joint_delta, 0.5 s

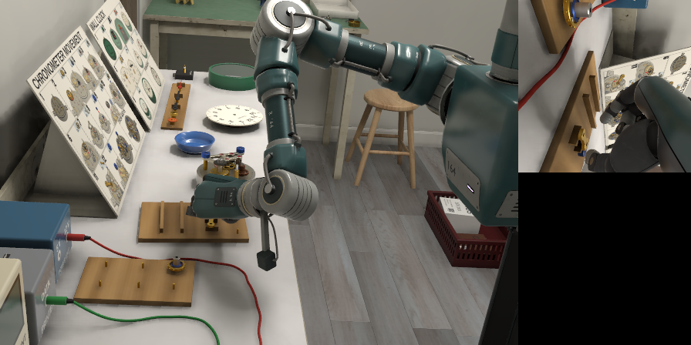R joints 107 8 -128 108 60 -107 89, 509 -101 49, -1 -79 -61, 99 -9 10, 21, tips 15 21 124, 16 71 125, 6 43 74, -10 40 66, -21 39 59. Torso joints 642. Camera 600 920 623, -15 -89 -43, -99 13 8

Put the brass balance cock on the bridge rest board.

R485500492498488504510488t500508500i500492500m500500501r500500499l500500501
